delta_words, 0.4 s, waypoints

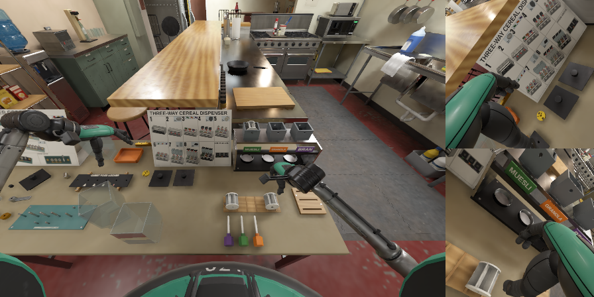R 215 519 316, 7 100 0, 0 0 100, 64, tips 15 7 125, 24 86 125, 7 86 125, -10 40 66, -22 39 59. L -386 392 367, -1 100 1, -43 0 -90, 96, tips 15 12 123, 21 -106 124, 4 -106 125, -13 -107 122, -28 -104 102. Base. Head 0 45. Camera 1458, 0 71 70, 100 0 0

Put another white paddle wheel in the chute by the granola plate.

R right 2 down 42 near 30 tipright 1 open 1t500500500i500500500m500500500l500500500 L right 0 tipaway 0 B500500500 E500500
